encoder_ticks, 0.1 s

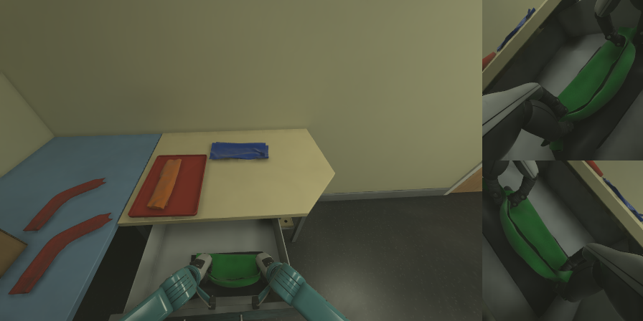R joints 6 16 -45 96 -6 -58 34, 349 -79 663, -11 -3 -99, 95 27 -12, 1, tips 16 40 123, 21 56 124, 4 55 124. L joints 4 24 -45 99 -7 -56 44, 349 125 662, -8 2 -100, -98 17 8, 1, tips 17 -38 124, 22 -54 125, 4 -54 124. Torso joints 324. Base. Head 0 41. Camera 147 0 1387, 75 0 -66, 0 -100 0
2112,2230,1540,3136,1981,1390,2440,1,16,40,123,21,56,124,4,55,124,2097,2317,1535,3175,1966,1416,2549,1,17,-38,124,22,-54,125,4,-54,124,324,0,0,2048,2048,2517

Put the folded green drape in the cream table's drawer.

2113,2229,1540,3132,1980,1394,2440,0,17,55,117,20,46,120,4,51,122,2098,2317,1535,3173,1970,1418,2548,0,18,-56,117,20,-41,120,4,-49,122,324,0,0,2048,2048,2517
